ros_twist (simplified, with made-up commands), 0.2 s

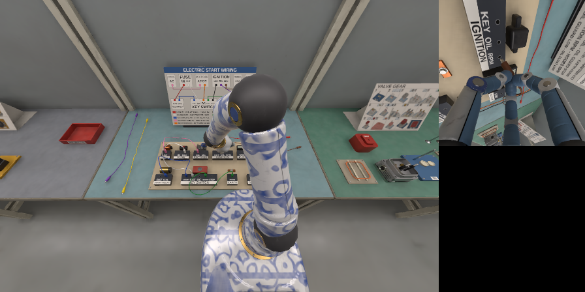R 470 110 114, 44 -26 -86, 74 -43 52, 1, tips 0 -8 147, 3 7 143, -9 3 145. Base. Head 0 55. Camera 12 152 770, 57 0 -82, 0 -100 0

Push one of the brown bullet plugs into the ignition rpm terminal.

twist: {linear: {x: -0.002, y: 0.001, z: -0.004}, angular: {x: 0.00, y: 0.00, z: 0.00}}
gripper: {position: 0.001}
thumb: {thumb_x: 0.000, thumb_y: 0.000, thumb_z: 0.000}
index: {index_x: 0.000, index_y: 0.000, index_z: 0.000}
middle: {middle_x: 0.000, middle_y: 0.000, middle_z: 0.000}
cmd_vel: {linear: {x: 0.000, y: 0.000}, angular: {z: 0.00}}
head: {pan: 0.00, tilt: 0.00}
